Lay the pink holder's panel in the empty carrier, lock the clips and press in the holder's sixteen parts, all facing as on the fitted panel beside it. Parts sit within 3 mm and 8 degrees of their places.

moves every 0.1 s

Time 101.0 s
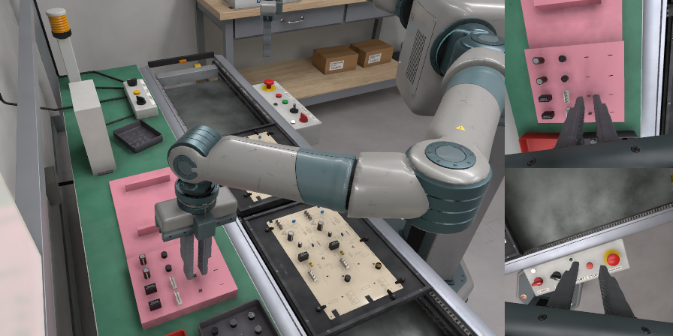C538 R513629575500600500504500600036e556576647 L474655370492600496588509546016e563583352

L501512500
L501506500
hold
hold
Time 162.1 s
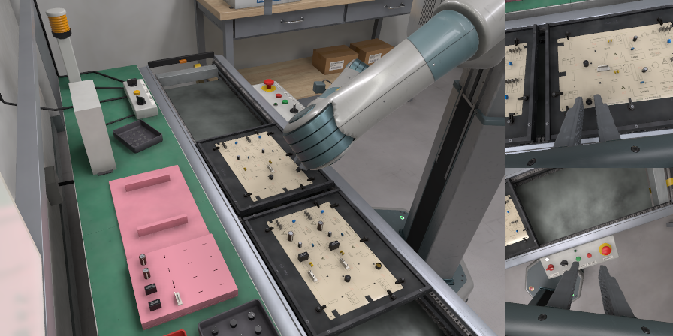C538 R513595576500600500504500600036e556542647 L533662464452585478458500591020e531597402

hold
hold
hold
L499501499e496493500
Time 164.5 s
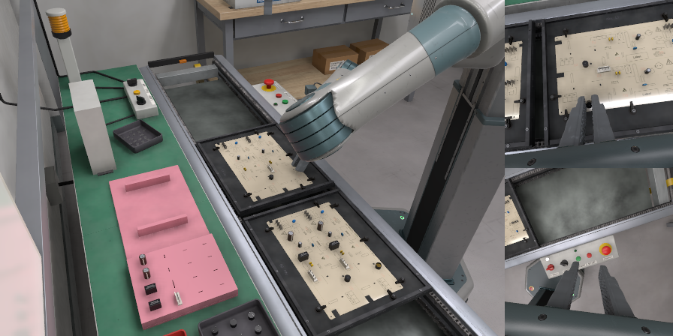C538 R513595576500600500504500600036e556542647 L531663463459589481458500591011e529589398

L499498499510500480500e508469465
L499499500510500480500
L499500501510500480500
L500501501510500481500
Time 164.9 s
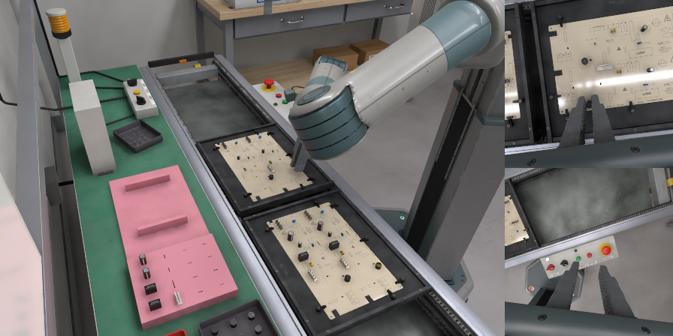C538 R513595575500600500504500600036e556542647 L531663463481598491458500591011e532580387

L500500501509500483500
L499500501508500486500
L500501501505500491500
hold
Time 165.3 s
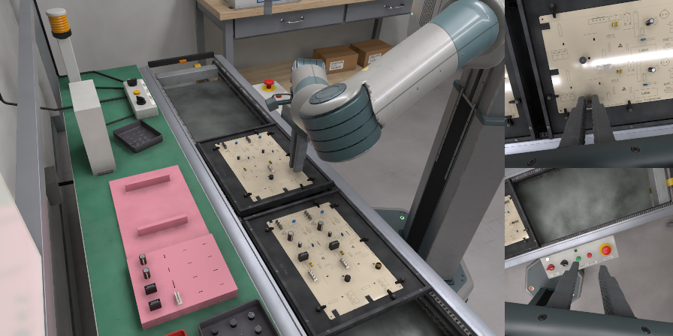C538 R513595575500600500504500600036e556542647 L530664463498600499458500591011e535577381

L501501500
hold
hold
hold
L502500499501500499500
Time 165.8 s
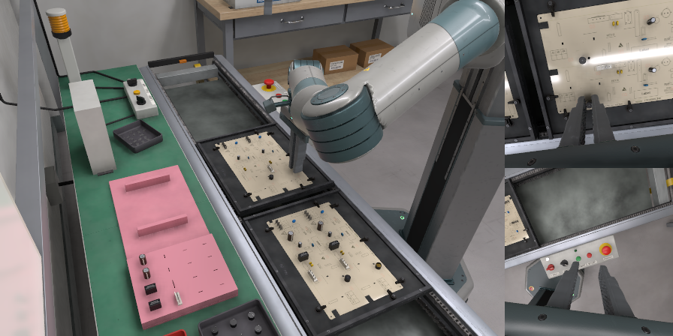C538 R513595575500600500504500600036e556542647 L530664463499600500458500591011e535577381

L502501499
L502502499
L501502500
hold
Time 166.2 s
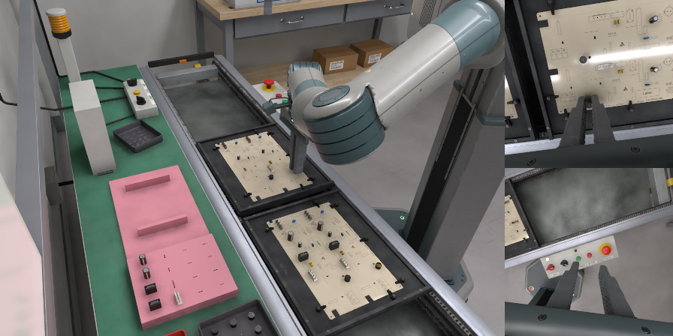C538 R513595575500600500504500600036e556542647 L530665463500600501458499591011e535577380

L501501500
L501501500
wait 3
L501500500
L501502500
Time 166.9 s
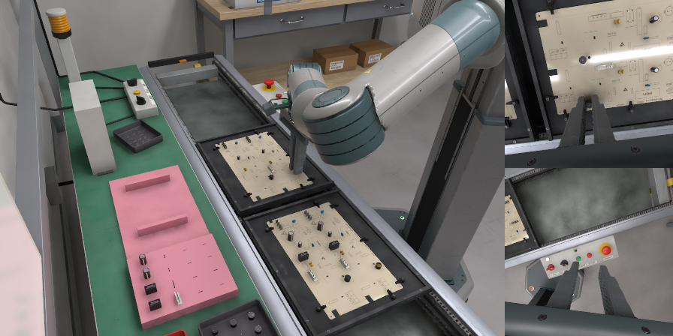C538 R513595575500600500504500600036e556542647 L530666463500600501458499591011e536577381

L501503500
L501503500
L501503500
hold
hold
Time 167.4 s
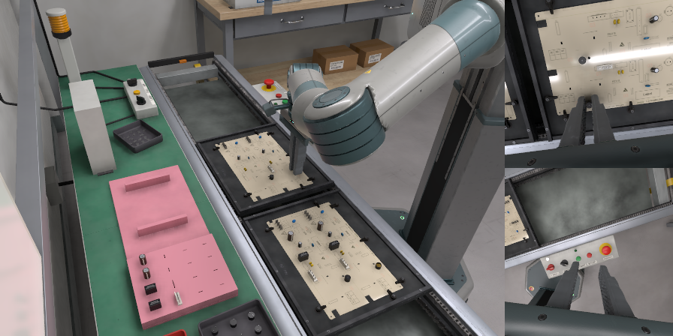C538 R513595575500600500504500600036e556542647 L530666463500600501458499591011e536578381

L501502500
L501501500500500499507
hold
hold
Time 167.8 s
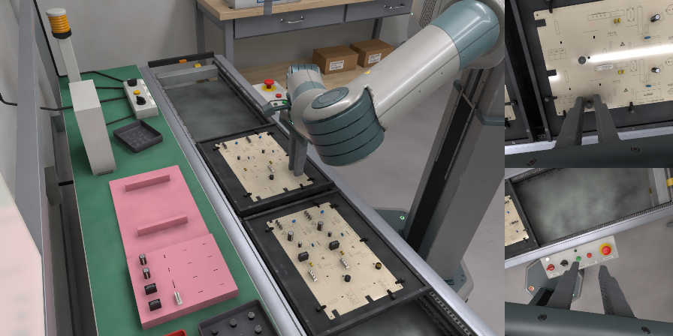C538 R513595575500600500504500600036e556542647 L530666463501600501458500591018e535578381

hold
hold
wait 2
L500492499
L499486498e497489499
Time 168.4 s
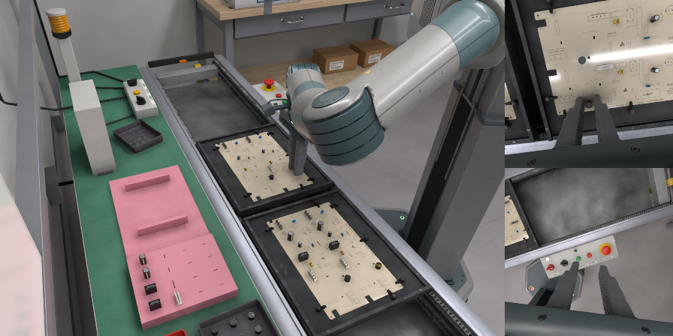C538 R513595575500600500504500600036e556542647 L530665463501600501458500591018e535578381

L492483495500500501500
L482486491
L469490485
L460495481
